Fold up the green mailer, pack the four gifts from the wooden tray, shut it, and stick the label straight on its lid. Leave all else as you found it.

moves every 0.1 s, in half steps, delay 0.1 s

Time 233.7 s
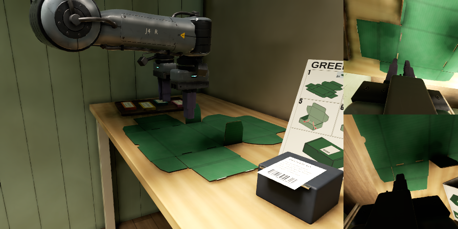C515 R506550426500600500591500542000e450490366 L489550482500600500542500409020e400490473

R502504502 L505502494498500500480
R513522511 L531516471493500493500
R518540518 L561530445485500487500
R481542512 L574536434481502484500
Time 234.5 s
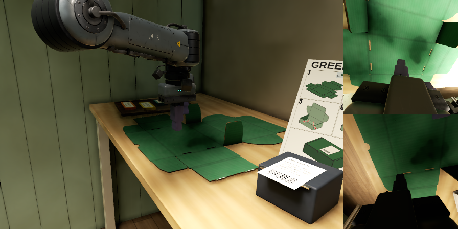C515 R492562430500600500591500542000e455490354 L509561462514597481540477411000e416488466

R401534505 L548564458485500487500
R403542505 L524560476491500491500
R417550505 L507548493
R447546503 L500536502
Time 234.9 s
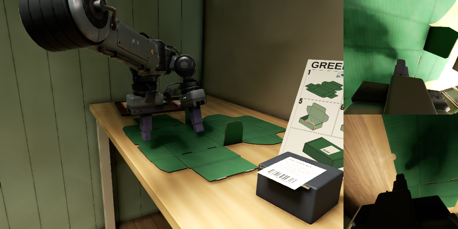C515 R471571431500600500591500542000e459489349 L518574454522594472537466414000e425485467

R478534502 L496524502
R496524500 L496512500
R500516500
R500508500
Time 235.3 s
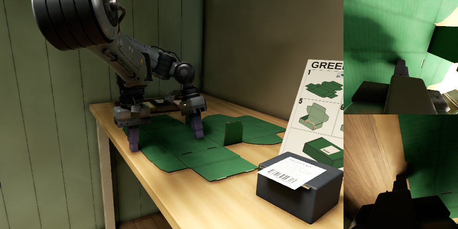C515 R466578431500600500591500542000e461488350 L518577454522594472537466413000e425485467

hold
L496510500
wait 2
R506504503 L498512500
R513502507 Le507498513
R521502510
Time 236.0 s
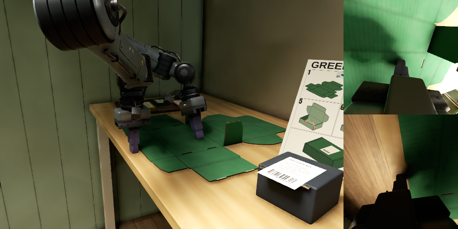C515 R466578431500600500590500543000e461488350 L518577454522594472537466414000e426485468

R527500512
R521492508
R514480505
R512470505
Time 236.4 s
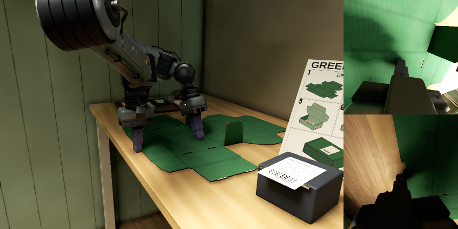C515 R469577433499600500590501543000e460489351 L519577454522593472537466414000e426485469

R512468505
R513468507
R517468508
R521468510
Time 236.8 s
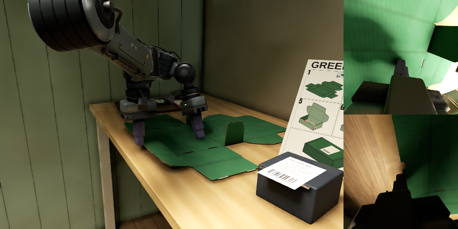C515 R470571433499600500590501543000e457489351 L519576455523593472537466414000e426485469

R519470508
R503482494
R482500478
R476518472
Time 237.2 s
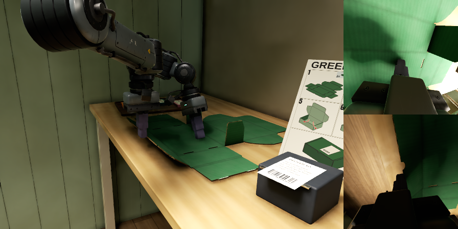C515 R471567433500600500591500542000e456489349 L519577455523593472537466414000e426485469

R480532480
R489540491
R494544495
R498528498
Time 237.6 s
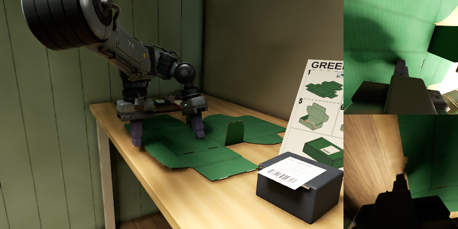C515 R468575430500600500591500542000e460488348 L519577455522593472537466414000e426485469

hold
hold
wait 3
R496500498
hold
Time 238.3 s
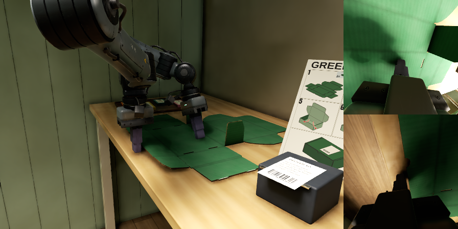C515 R468577430500600500591500542000e461488348 L519577455522593472537466414000e426485469

hold
hold
R504504500 L494512499
R510506503 L498512500
R514506505
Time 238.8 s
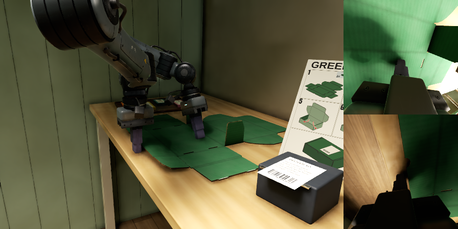C515 R469578430500600500591500542000e461488349 L519577455522594472537466414000e427484469

R516502505
R518482506
R518462506
R529448513
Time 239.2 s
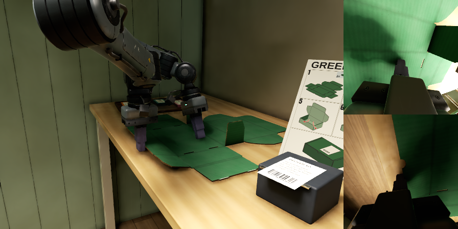C515 R472574431500600500590500543000e460488350 L519577455522593472537466414000e427484469

R543442518 L496512500
R561448518
R573460515502500498500
R574478507509500493500
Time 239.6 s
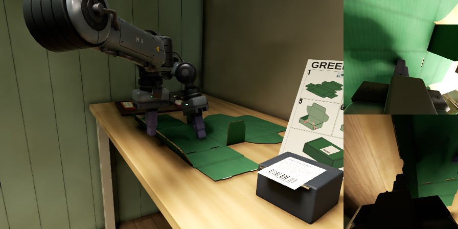C515 R483563435499600501590500543000e456489355 L520576455523593472537465414000e428484469

R568494500515502487500
R556506497522504482500
R546512498528504480500
R543516494530504481500
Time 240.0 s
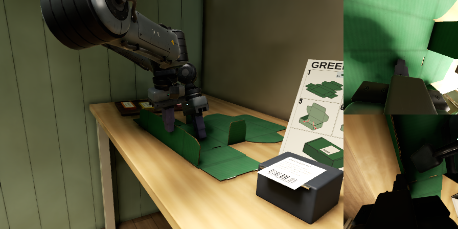C515 R494564436511598517590483541000e468486344 L520577455523593472537465414000e427484469

R541520496530506479500
R536526501530508479500
R532534503528506482500
R530542505517504489500
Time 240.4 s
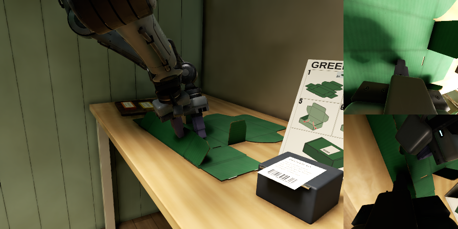C515 R502568437525590537588463531000e475481335 L520577454523593472537465414000e427484469

R524546502505502494500
R518540500
hold
hold
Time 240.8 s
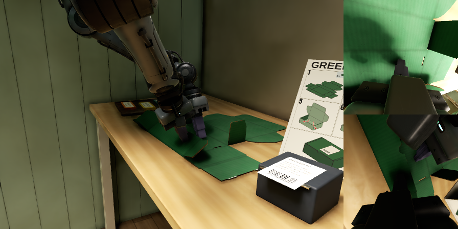C515 R504571438527588539587460529000e475482337 L520577454523593472537465414000e428484469

R509526495
R499506490
R487484485496500504500
R478474482485498509500
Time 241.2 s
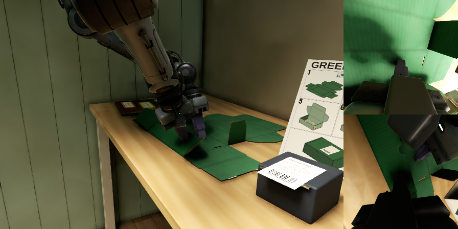C515 R503569437527588538587461530000e475482335 L520577455523593472537465414000e427484469

R475476484477496514500
R474480494474494518500
R470480499472494518500
R468482501472496518500
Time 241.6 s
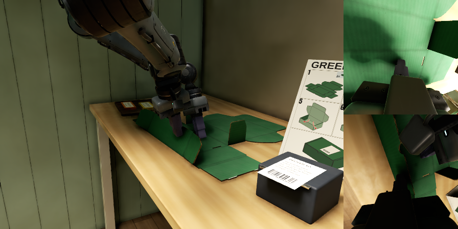C515 R497564435515596522589478539000e472484340 L520577454523593472537465414000e427484469

R464488501472498518500
R460492500472498518500
R456498498476498516500
R453512484491500505500
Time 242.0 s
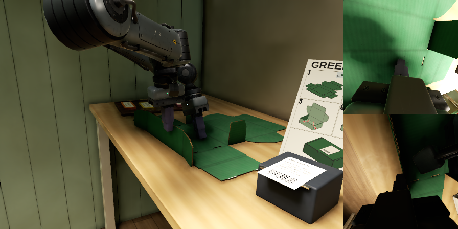C515 R489562435502600503590497543000e461489354 L520577454523593472537465414000e427484469

R453526468505502494500
R462534454513502491500
R472532451517500489500
R495526445515500489500
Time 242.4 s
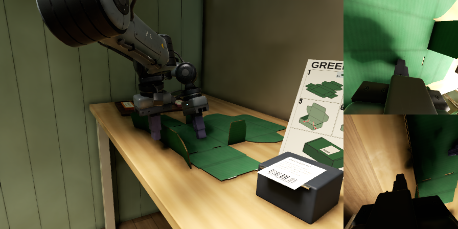C515 R481569427508599511590488541000e468484338 L520577455523593472537465414000e427484469

R515518441515502489500
R528514440517502489500
R527514442515500489500
R517508465509500493500
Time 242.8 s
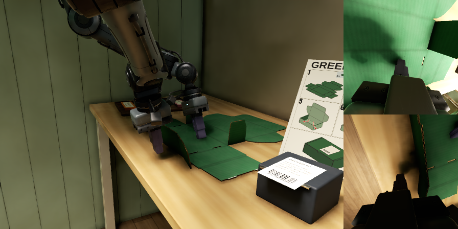C515 R486572414517596521589476538000e476476323 L520577455523593472537465414000e427484469

hold
hold
R498502500
hold
hold
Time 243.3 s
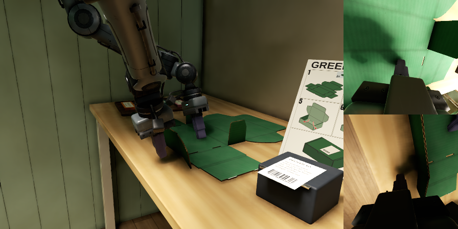C515 R487572413518596523589475538000e476475322 L520577455523593472537465414000e427484469

hold
R498502500
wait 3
R529500487500494500500 L494512499
R560498475500488500500 L498512500
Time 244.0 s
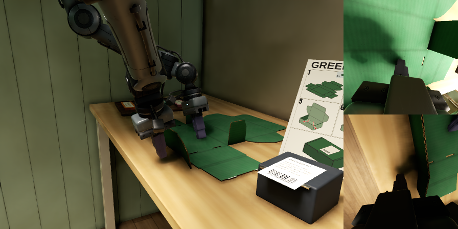C515 R489573412517596523588475540000e477474321 L520577455523593472537465414000e428484469

R578492481
R575488497e532490505
R573484519
R565484536
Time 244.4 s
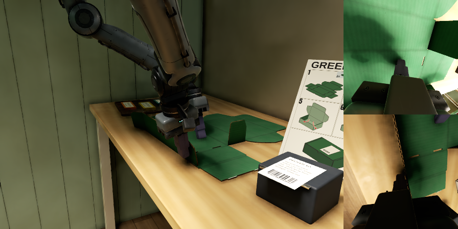C515 R506570411517596524587474543000e484472322 L520577455522594472537466414000e428484469

R545486556
R524486570500500500500
R495488576
R474492570
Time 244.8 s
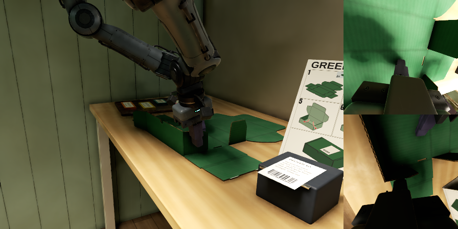C515 R512567425516596524587475543000e486476334 L520577455522594472537466414000e428484469

R451502554
R442506537
R448508517
R461508507
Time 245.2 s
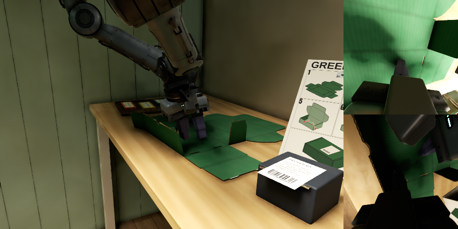C515 R501568434516596524587475543000e483480340 L520577455522593472537466414000e428484469

R478506500
R494502497
R518496496
R539492491
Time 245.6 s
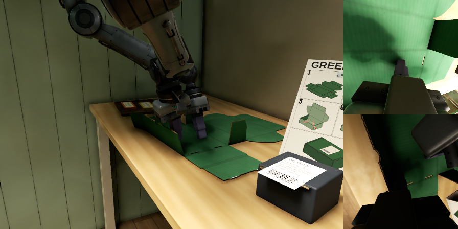C515 R500568434516596524587475543000e483480340 L520577454522593472537466414000e428484469

R550492482
R545496474
R537500465
R532500459
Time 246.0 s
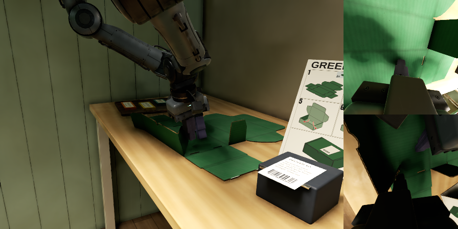C515 R510567429516596524587475543000e485478337 L520577454522593472537466414000e428484469

R529494450500510502500
R529490448500520504500
R524492454499528506500
R523494466499532506500
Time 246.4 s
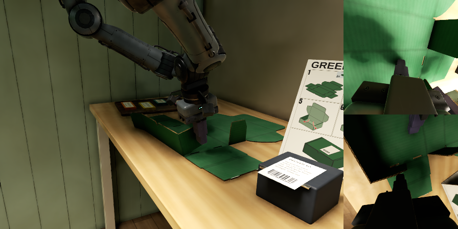C515 R516566418517596521592477531000e485475330 L520577454522593472537466414000e428484469

R523498472497534508500
R526498474497536508500
R526500476499536508500
R526504476497536508500e497504508
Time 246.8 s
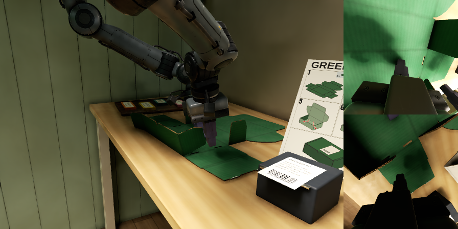C515 R522565412516597516598483505000e482477330 L520577454522593472537466414000e428484469

R528504480497534506500
R532504483497534506500
R530504483499536508500
R530504483499536508500
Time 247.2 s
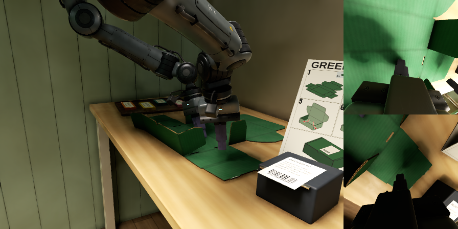C515 R529566408514598511597488479000e482478334 L520577454522593472537466414000e428484469

R530506483497534508500
R530506483497534506500
R530504483497534506500
R530504483497536508500
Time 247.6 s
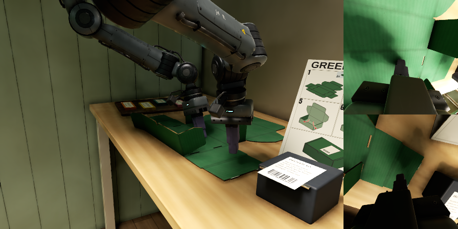C515 R535567404511599506588493454000e482480339 L520577454522593472537466414000e428484469

R530504485499536508500
R528506482499534506500
R528506480497534506500
R530504483497536508500
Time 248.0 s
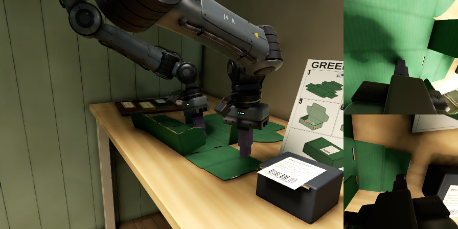C515 R542568401507600502573497432000e483481344 L520577454522593472537466414000e428484469

R530504485499536508500
R530510483497534506500
R530522483497530506500
R530534485499524506500
